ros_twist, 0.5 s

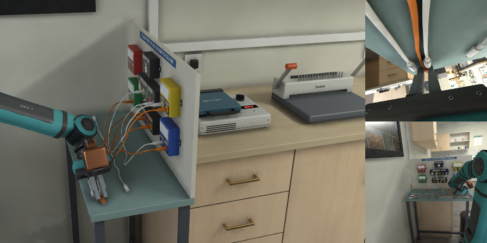R 362 -299 16, -27 -72 -64, 91 -40 6, 10. Base. Camera -421 -1255 797, 71 58 -40, 65 -76 3

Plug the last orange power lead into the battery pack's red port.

twist: {linear: {x: 0.005, y: 0.010, z: 0.098}, angular: {x: 0.00, y: 0.00, z: 0.00}}
gripper: {position: 0.000}
cmd_vel: {linear: {x: 0.000, y: 0.000}, angular: {z: 0.000}}
